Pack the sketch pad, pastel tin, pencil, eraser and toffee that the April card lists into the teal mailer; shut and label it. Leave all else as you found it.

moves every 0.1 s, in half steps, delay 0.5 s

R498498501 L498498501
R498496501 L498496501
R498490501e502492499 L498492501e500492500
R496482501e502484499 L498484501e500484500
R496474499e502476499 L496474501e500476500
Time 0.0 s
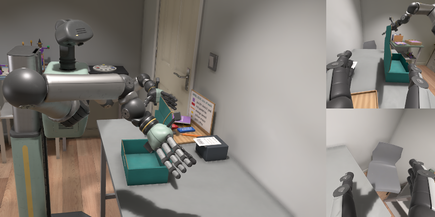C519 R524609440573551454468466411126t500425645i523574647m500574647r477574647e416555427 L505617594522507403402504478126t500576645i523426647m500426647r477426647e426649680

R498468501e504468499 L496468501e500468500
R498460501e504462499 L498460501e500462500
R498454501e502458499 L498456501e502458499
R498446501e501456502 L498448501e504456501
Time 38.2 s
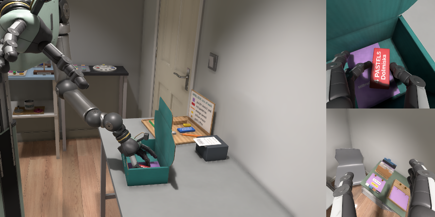C519 R450531373555551434442466426126t500425645i523574647m500574647r477574647e344476396 L495661517561578489477504403041t500531645i523423645m500472647r477422644e395605583

Li500485490r500486491
Li500489492r500490493
Li500494496r500494495
Li500496497
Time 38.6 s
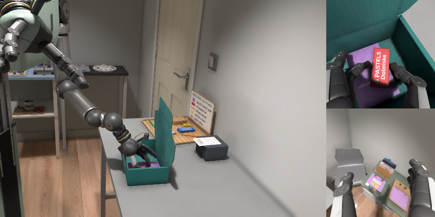C519 R450531373555551434442466426126t500425645i523574647m500574647r477574647e344476396 L495661517561578489477504403051t500535645i523415641m500467647r477415641e395605583

hold
Lr500497497
hold
hold
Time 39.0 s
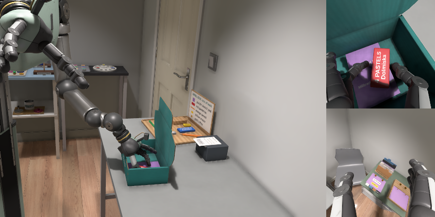C519 R450531374555551434442466426126t500425645i523574647m500574647r477574647e344476396 L495661517561578489477504403054t500537645i523399631m500465646r477399631e395605583

hold
L497498503
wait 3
L499480502
L497458501t500498500m500502500r500497497
L497432503t500495500m500505500e518498516
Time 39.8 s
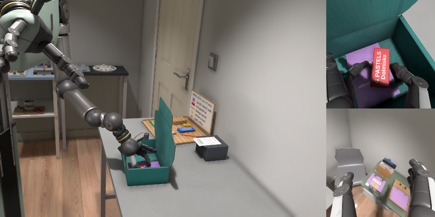C519 R450531373555551434442466426126t500425645i523574647m500574647r477574647e344476396 L495661517561578489477504403054t500537645i523397629m500465646r477400632e395605584

L493416508e523496526
L478428535497504495500t500495500m500505500e496498549
L459450562497506491500t500497500m500504500r500497497e458498577
L444476581496508488500t500494499i500502502m500509498r500499499e426492596
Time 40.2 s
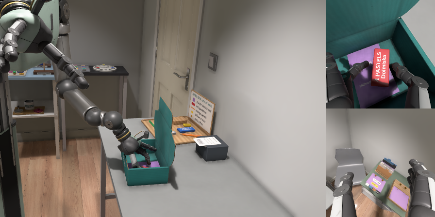C519 R450531373555551434442466426126t500425645i523574647m500574647r477574647e344476396 L495657517561578489477504403054t500537645i523397629m500465646r477400632e395605584

L441492590494510487500t500499500i500501500m500501500r500496497e410480607
L447500596494510487500m500499500e413468612
L459500598496512488500i500499499m500496501e430452616
L476500604495512490500i500496496e454438620
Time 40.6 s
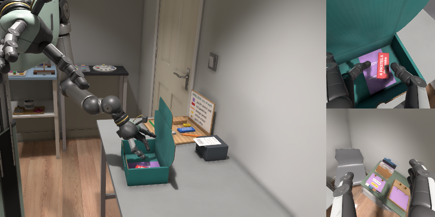C519 R450531373555551434442466426126t500425645i523574647m500574647r477574647e344476396 L490642524564576486475504403044t500532645i523397629m500470647r477401632e394604595

L492500607496512492500i500496496e478428617
L506500605497512495500i500496496e501426606
L518500605497510497500e518424594
L526500607498510499500
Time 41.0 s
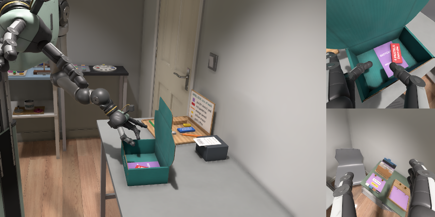C519 R450530374555551434442466426126t500425645i523574647m500574647r477574647e344477396 L480640542569570479469503405040t500530645i523401632m500473646r477399630e379600614

L529500604499512502500
L531502603503510505500
L531504603504510508500
L533504604504510508500
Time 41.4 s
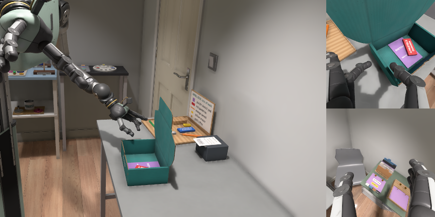C519 R450531374555551434442466426126t500425645i523574647m500574647r477574647e344477396 L480640567570565471459503409042t500531645i523401632m500471647r477397629e374581644

L532504601505510510500
L530504600507510511500e542452524
L532504601508510513500
L532506601511510516500
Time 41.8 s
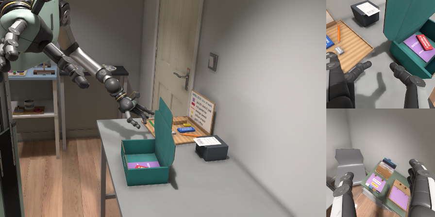C519 R450531374555551434442466426126t500425645i523574647m500574647r477574647e344477396 L487641590565568466452502412042t500531645i523401632m500471647r477397629e381565657

L534504602513510517500
L534504602515510518500
L532506601515510520500
L534504602517510520500
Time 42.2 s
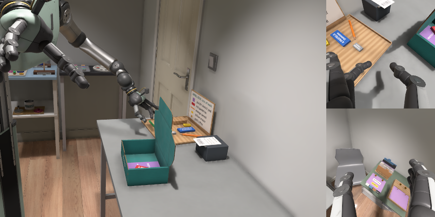C519 R450531374555551434442466426126t500425645i523574647m500574647r477574647e344477396 L493642609558573464446502416042t500531645i523401632m500471647r477397629e387557662

L533504597518510523500
L531504592518510521500
L528502583517510518500
L521500566514506515500
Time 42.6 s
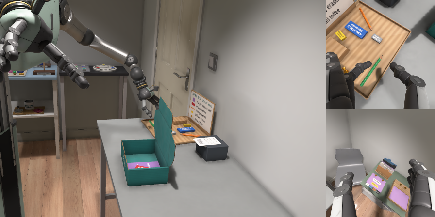C519 R450531374555551434442466426126t500425645i523574647m500574647r477574647e344477396 L500644632545584468439502421042t500531645i523401632m500471647r477397629e398554662

L514496547511504512500
L506496527508502507500
hold
hold
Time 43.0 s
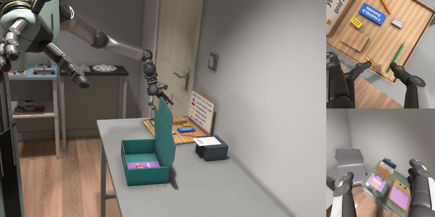C519 R450531374555551434442466426126t500425645i523574647m500574647r477574647e344477396 L508646655527593476432500426042t500531645i523401632m500471647r477397629e421555654

L498498499500500500500
hold
L499506496
L499522491500498500500
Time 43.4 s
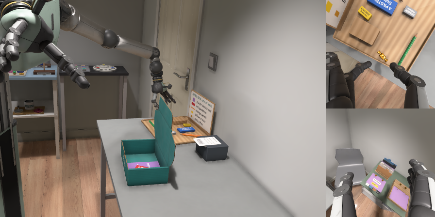C519 R450531374555551434442466426126t500425645i523574647m500574647r477574647e344477396 L510646661521596480431500428042t500531645i523401632m500471647r477397629e431553649

L499538489
L500550487500498500500
L501550485500498500500
L501540490
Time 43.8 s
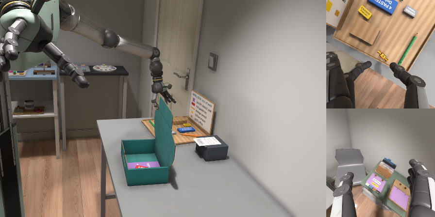C519 R450530374555551433442466426126t500425645i523574647m500574647r477574647e344477396 L510646661521596480431500428042t500531645i523401632m500471647r477397629e432553648

L498534493
L496532494e538502460
L499518502e539496458
Le525496475
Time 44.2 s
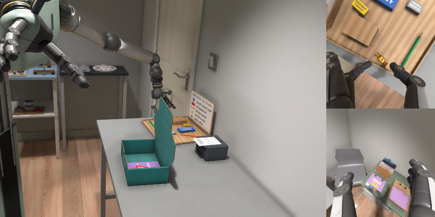C519 R450530374555551433442466426126t500425645i523574647m500574647r477574647e344477396 L511657658521596479432499427042t500531645i523401632m500471647r477397629e436557642

Lt500499500
L497500501
hold
hold
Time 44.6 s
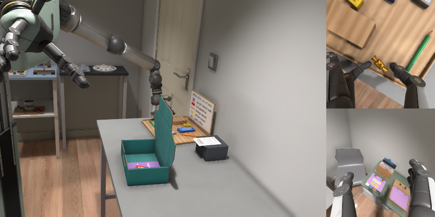C519 R450530374555551433442466426126t500425645i523574647m500574647r477574647e344477396 L511663657521596479432499427042t500532645i523401632m500472646r477397629e444557634

hold
L496502499m500498500
L498506499
hold
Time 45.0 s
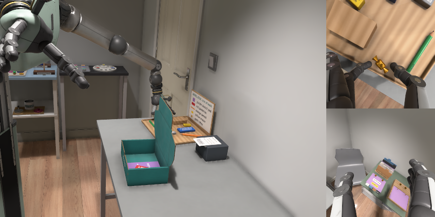C519 R450531374555551434442466426126t500425645i523574647m500574647r477574647e344477396 L511663658521596480432499427042t500531645i523401632m500472646r477397629e445557633

Lt500499501
Lm500499501
hold
Lt500498500i500497497m500500501
L498504499t500495500m500504500
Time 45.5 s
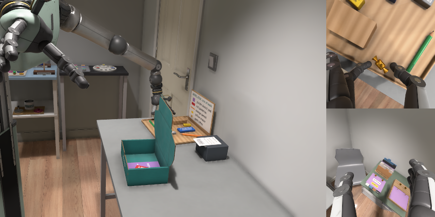C519 R450531374555551434442466426126t500425645i523574647m500574647r477574647e344477396 L511663658521596480432499427042t500531645i523401632m500471646r477397629e445557632

L498502499m500505500e486502512
Lt500495500m500506500e485502514
Lt500495500m500506500e492502504
Lt500494500m500506500e499502496
Lm500506500e499502497
Lt500494500m500506500e498502499
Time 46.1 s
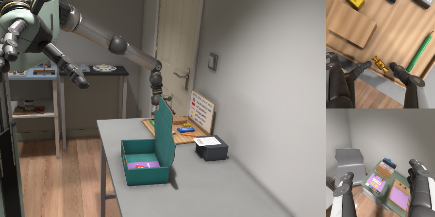C519 R450531374555551434442466426126t500425645i523574647m500574647r477574647e344477396 L511663657521596480432499427040t500530645i523401633m500472647r477397629e445557634

L497502501t500494500m500506500e498502499
Lt500499499m500502499e499504497
Lt500495499i500497497m500507498r500501501e499504497
Lt500492497i500499499m500511496r500505504e497502497
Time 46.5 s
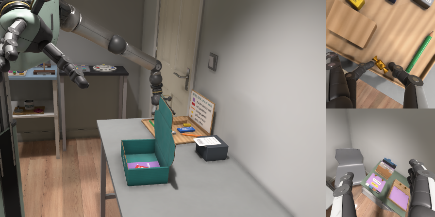C519 R450531374555551434442466426126t500425645i523574647m500574647r477574647e344477396 L511663657521596479432499427030t500526645i523402633m500479647r477397629e444557634

Lt500489497i500503502m500514495r500506505e496500501
L496496499i500505504m500511496r500506505e482502517
L496482499i500505504r500506505e468500534
L497466501t500493498i500503502m500508497r500506505e459494541
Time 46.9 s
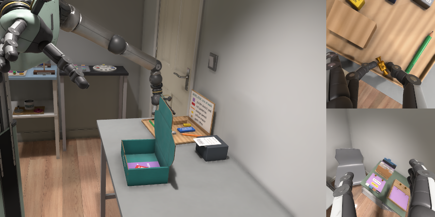C519 R450531374555551434442466426126t500425645i523574647m500574647r477574647e344477396 L511663658521596479432499427022t500523645i523402633m500484647r477397629e444557635

L496456499t500496499m500505498r500507505
L496456499t500497500i500499499m500504499r500504503
L497464497i500499499r500500499
L499480497t500497499r500499499
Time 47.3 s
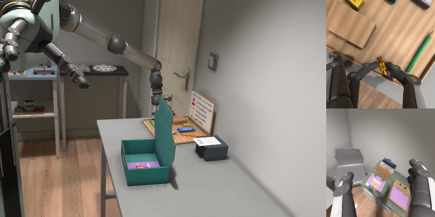C519 R450531374555551434442466426126t500425645i523574647m500574647r477574647e344477396 L511663657521596480432499427016t500521644i523407637m500487646r477402633e442557636

L499492497t500496499i500501500m500506498
Li500501501r500503502
hold
Li500502501r500503501
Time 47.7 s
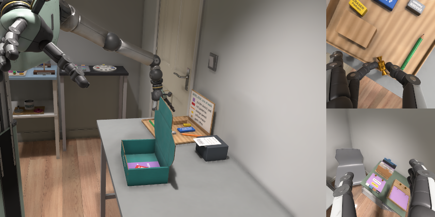C519 R450530374555551433442466426126t500425645i523574647m500574647r477574647e344477396 L511655658521596480432500427016t500521645i523410639m500486646r477409639e434555645

Li500499499
hold
L497498497i500501500
hold
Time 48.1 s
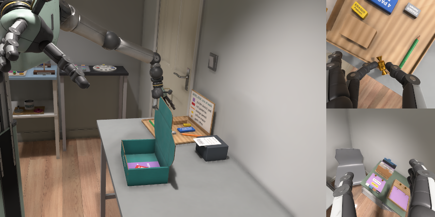C519 R450531374555551433442466426126t500425645i523574647m500574647r477574647e344477396 L511653658521596480432500427017t500520645i523410639m500486646r477409638e433554647

hold
hold
L491496482497494495500
L483494463494488492500
L473492447494482487500t500496499m500507498r500500501
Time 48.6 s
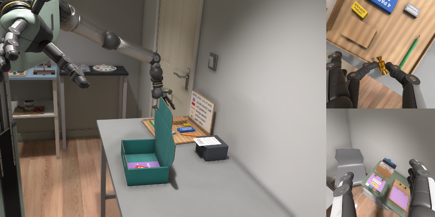C519 R450531374555551433442466426126t500425645i523574647m500574647r477574647e344477396 L511653657521596480432500427017t500520645i523411639m500486646r477412639e433554647

L469490435490478484500m500506498
L466488426489476484500t500495499m500507498r500501501
L466486417489474482500i500502501m500509497r500503502
L463484408489472482500i500503502m500507497
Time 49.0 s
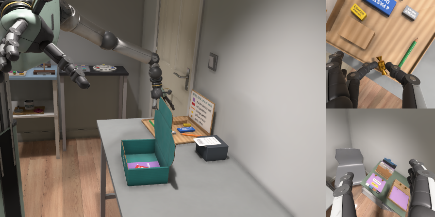C519 R450531374555551434442466426126t500425645i523574647m500574647r477574647e344477396 L509652654525595479435500424017t500520645i523412640m500486646r477412639e425555651

L461484407489472482500r500503502
L459484407489470482500t500496499i500501501m500506498r500501500
L458484404491470482500i500499500r500500499
L458484402494470485500i500498499r500498499e470520494
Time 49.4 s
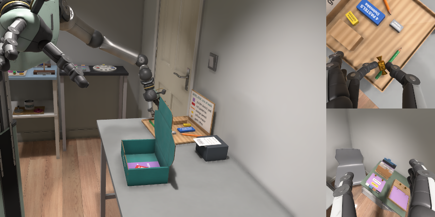C519 R450530374555551433442466426126t500425645i523574647m500574647r477574647e344477396 L503650639539590480451502413016t500520645i523413640m500486647r477412640e406554660

L459484400496468486500m500507497e476538484
L462484399497468489500m500506498
L465486400499468491500
L475486410500470494500
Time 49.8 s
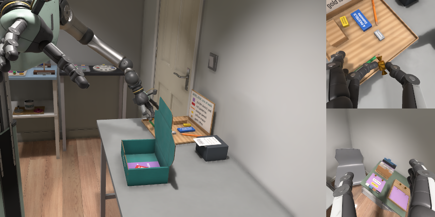C519 R450531374555551433442466426126t500425645i523574647m500574647r477574647e344477396 L496647621553583484469501405016t500520645i523415641m500486646r477415642e397552663

L481488418499472497500m500507497e504578442
L486488426501474498500m500506498e531564443
L492490441500478500500r500499499e552546450
L497494453499480502500t500495498m500507497
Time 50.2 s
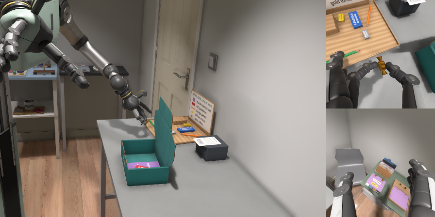C519 R450531374555551434442466426126t500425645i523574647m500574647r477574647e344477396 L487643597564577498496500400016t500520645i523413641m500486646r477412640e390565657

L499494460499482502500t500496499m500506498r500500499
L498494461499484502500
L499494458499482504500
L504494455499480504500m500507497
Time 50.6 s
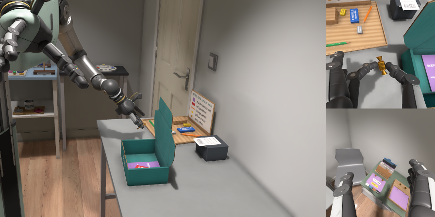C519 R450531374555551434442466426126t500425645i523574647m500574647r477574647e344477396 L484640580564576510516500401016t500520645i523413640m500486646r477413641e395580645

L505494451499480504500t500495498i500501501m500509497r500501501
L509494446498478508500t500494498i500503502m500510496r500503502
L514494431497472510500t500493498i500504502m500511496r500504503
L520494420494468511500t500494498m500510497r500506503
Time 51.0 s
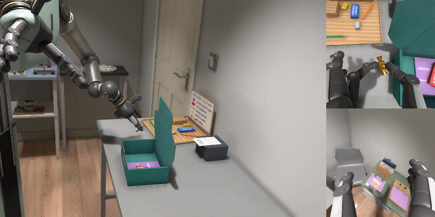C519 R450531374555551434442466426126t500425645i523574647m500574647r477574647e344477396 L484640572561578516526499404016t500520645i523413640m500486646r477413640e410581639

L526496420492470512500t500493498i500503502m500511496r500506503
L528500421489470515500t500494498i500504502m500509497r500506503
L531500424489470515500t500497499i500503501m500505498r500502501
L533508431489472513500i500499499r500497499
